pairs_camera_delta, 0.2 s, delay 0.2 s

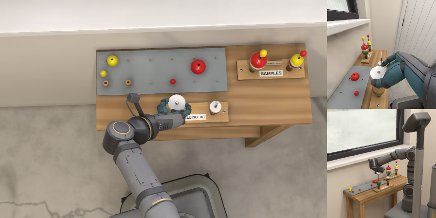R 34 -14 1176, 17 -51 84, 97 24 -5, 26, tips 13 14 104, 13 66 105, 5 38 53. Camera 1318, -1 -19 -98

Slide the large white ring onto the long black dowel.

position x=+0 y=+9 z=+52 grip=-16 thumb thumb_x=+1 thumb_y=+12 thumb_z=-2 index index_x=+1 index_y=-12 index_z=-2 middle middle_x=+0 middle_y=+0 middle_z=+0
